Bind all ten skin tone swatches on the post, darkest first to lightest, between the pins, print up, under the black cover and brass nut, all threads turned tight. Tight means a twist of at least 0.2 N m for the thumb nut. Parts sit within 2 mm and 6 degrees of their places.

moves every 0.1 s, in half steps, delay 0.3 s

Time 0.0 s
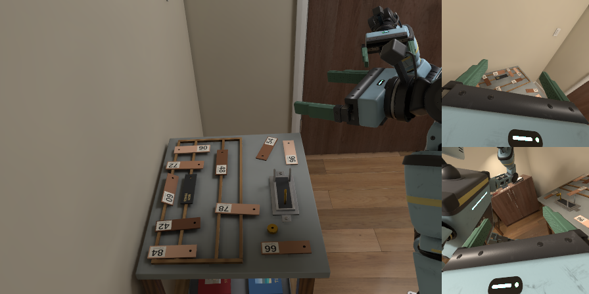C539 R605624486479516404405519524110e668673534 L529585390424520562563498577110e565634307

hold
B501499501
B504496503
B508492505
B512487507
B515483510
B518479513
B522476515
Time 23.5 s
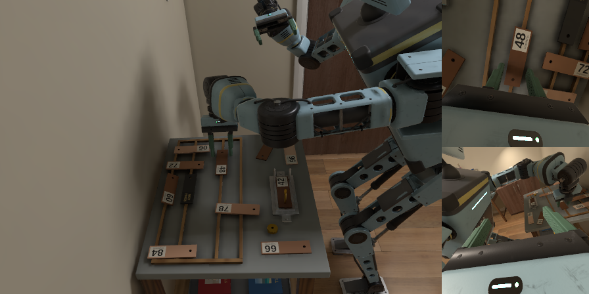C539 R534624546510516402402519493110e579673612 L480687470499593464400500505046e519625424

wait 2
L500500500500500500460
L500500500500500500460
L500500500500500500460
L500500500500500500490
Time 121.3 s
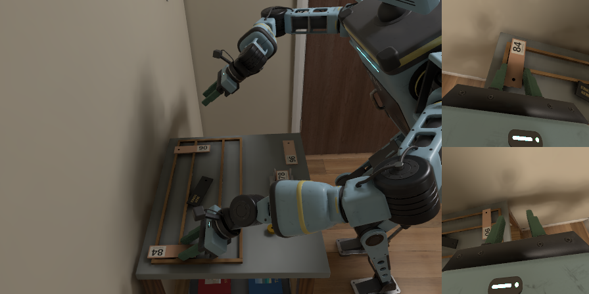C539 R467661515423563503504500600046e535624587 L455686383422562503504500600035e566622362

L545482527500532502500e530466479
L545486527502532502500e528476481
L543492527502530502500e530492481
L541490527500530502500e530508481
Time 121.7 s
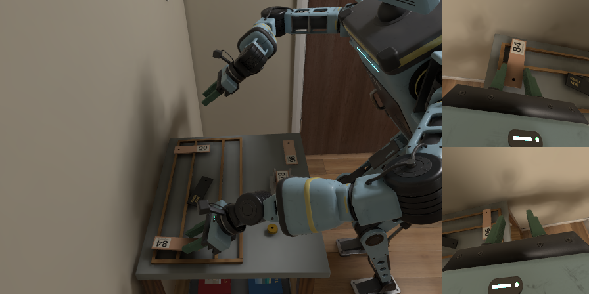C539 R467661515423563503504500600046e535624587 L459681386422561512515500599035e570618359

L541492527500530502500e538522479
L543490527502530502500e540536479
L549490531502534502500e540534481
L553488533502538502500
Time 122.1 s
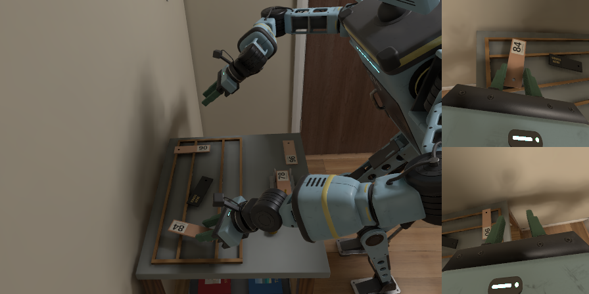C539 R467661515423563503504500600046e535624587 L468679392426560530537500593035e577616354

L555484535502540504500
R500500500 L557486533502540504500
L557486533502540502500
L557486533502540502500
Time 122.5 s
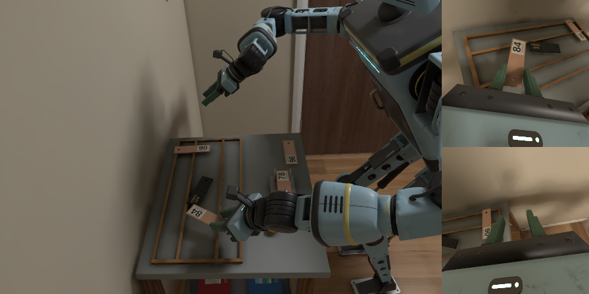C539 R467661515423563503504500600046e535624587 L479676398434559548559500581035e585622350

L559486533502540502500
L559488531504540500500
L557488531504540500500
L557488529502538502500
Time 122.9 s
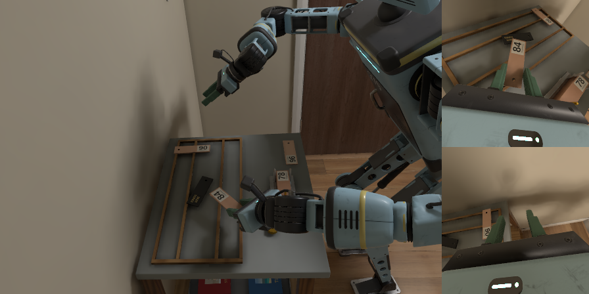C539 R467661515423563503504500600046e535624587 L491673405450557565580501560035e590625348

L559486529502538500500
L561486529504540500500e500496500
L559486529504540500500e492494502
L555490527502536500500
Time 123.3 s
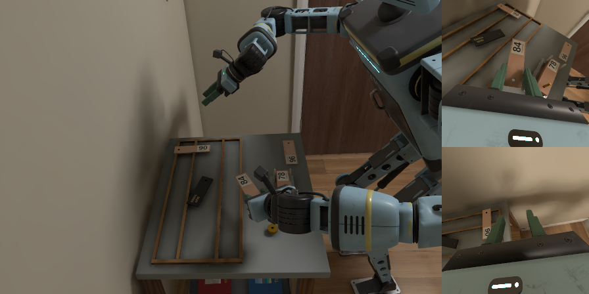C539 R467661515423563503504500600046e535624587 L503670411470555578594501535035e592625348

L549494523502532500500
L538498517502526500500
L526504511502518500500
L514510506502510498500
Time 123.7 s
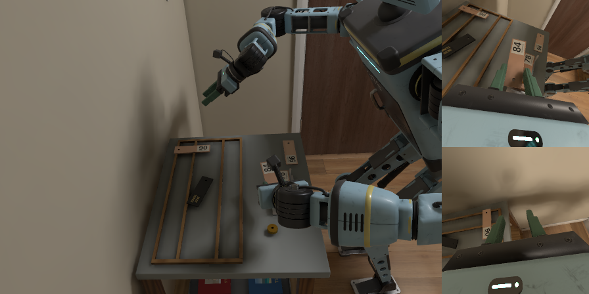C539 R467661515423563503504500600046e535624587 L516667417494553585600500507035e592624348

L506510502
L502506502
hold
L500502500
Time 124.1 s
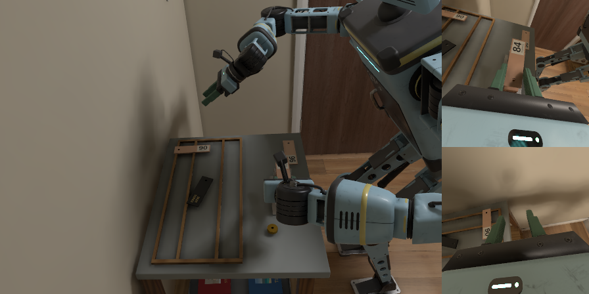C539 R467661515423563503504500600046e535624587 L522668420506552585600500493035e591625348

hold
hold
hold
hold
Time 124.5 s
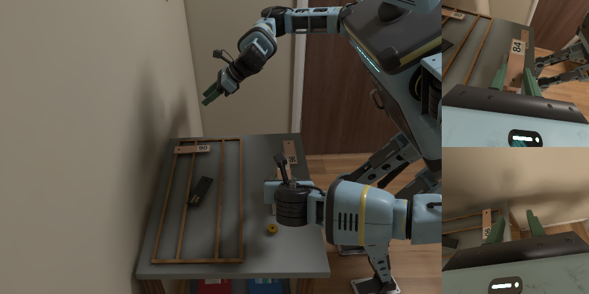C539 R467661515423563503504500600046e535624587 L523669420506552585600500493035e590626348

L502502502498502502500
L502506504
L500510504
L500512502
L500512498
L500512498
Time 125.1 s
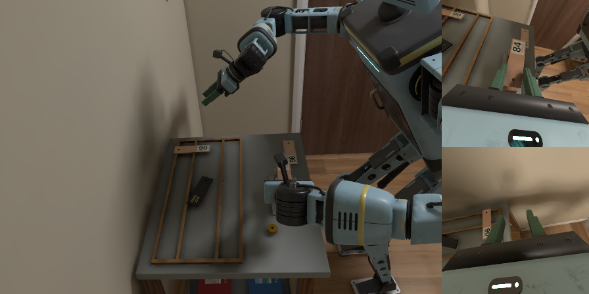C539 R467661515423563503504500600046e535624587 L523670420506553585600501492035e590626348

L500512498
L500512498
L500512498496500500500
L500512500490500500500
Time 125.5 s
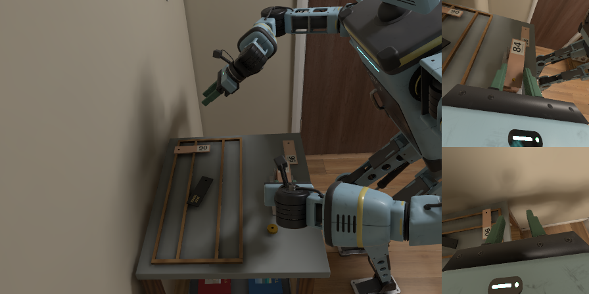C539 R467661515423563503504500600046e535624587 L523672420507552585600501492035e590627349

L500514500484500500500
L502516502482500500500
L502514500486500500500
L500510500
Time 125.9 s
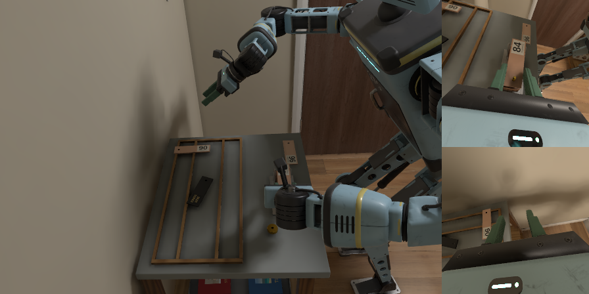C539 R467661515423563503504500600046e535624587 L523675421506555583600500492035e589627349

L500510500498502500500
L500508500
L500500500500500500500
hold
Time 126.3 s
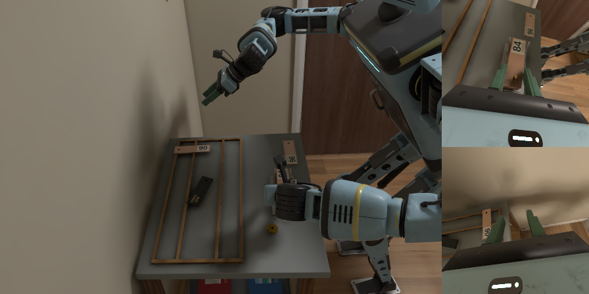C539 R467661515423563503504500600046e535624587 L523678421506562578600500493035e589626349

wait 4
R498500498 L500500500500500500511
R492506490
R483514476 L502498500
R473524459 L502484500
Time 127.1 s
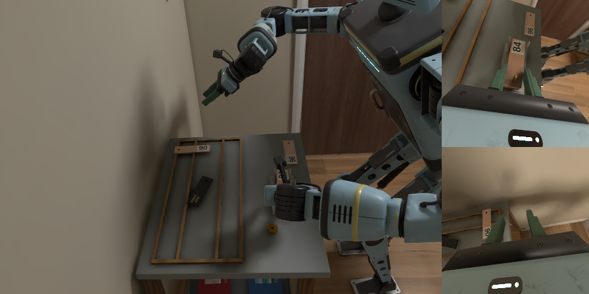C539 R467661515423563503504500600046e535624587 L523678421506563578600500492035e589626349

R461530443 L506466496
R453536433 L522446488494500500500
R450540429 L542434477490500500500
R452540429500498500500 L561436467486500502500
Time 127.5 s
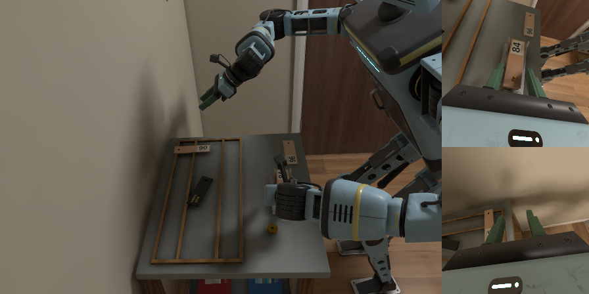C539 R464663510423563503504500600046e533626581 L523676421506563578600500492046e589626349

R455536433 L577448458482500500500
R461530443 L583454456480500500500
R469524455 L585456454480500500500
R477518468 L585458456480502500500
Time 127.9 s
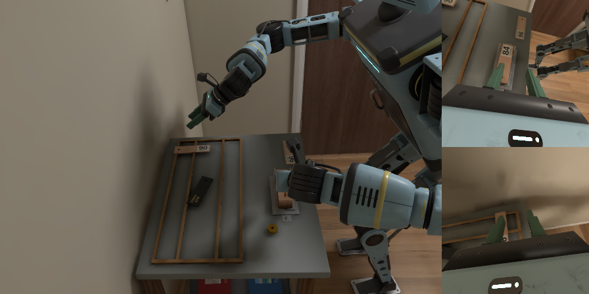C539 R453672495423564503503500600046e529631563 L531664416505568573600501493046e599621346

R486512478 L581458456480502500500
R492506490 L571464462484500500500
R498502496 L559470469488500500500
L542480479490500498500e538506503
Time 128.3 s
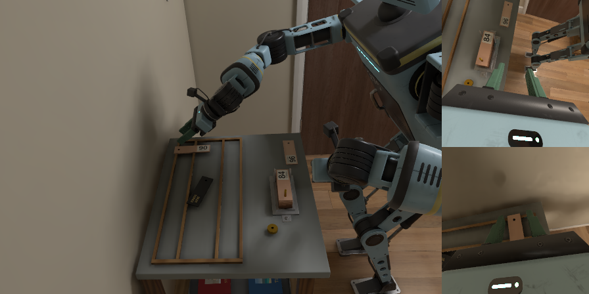C539 R446677485423564503503500600046e529633549 L549654406504578562600501493046e618617343

L526486485
L512494492498502498500
hold
hold
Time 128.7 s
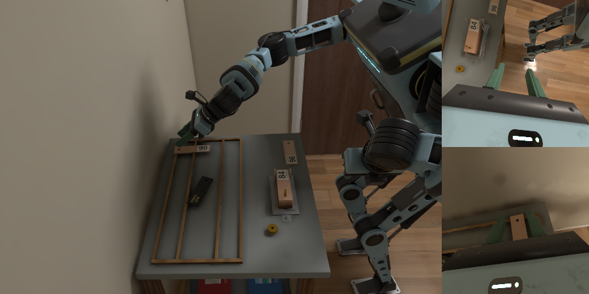C539 R445678483423564502503500600046e530634547 L562648399503585553600501494046e632616344

hold
hold
R500510500
R500522500e502504498
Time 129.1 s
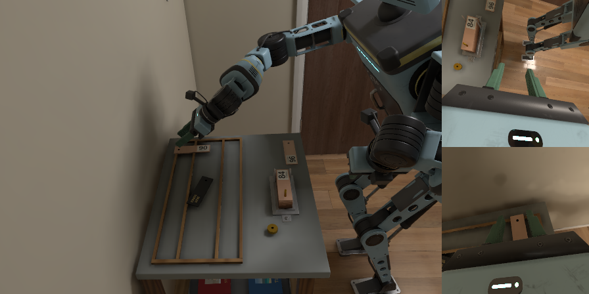C539 R445678484423564502503500600046e530634547 L564647398504585553600500493046e633617345

R502532500
R502532500
R502530498
R502524498
hold
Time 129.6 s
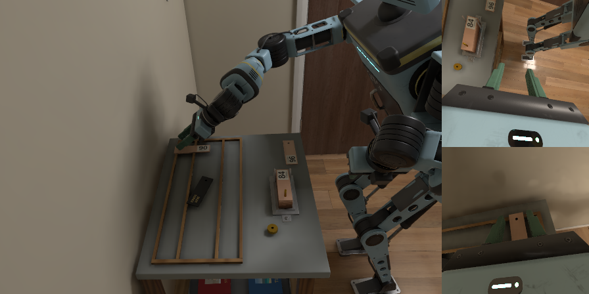C539 R445682484423563502503500600046e530635547 L564647398504585553600500493046e633617345

R500504500
hold
hold
hold
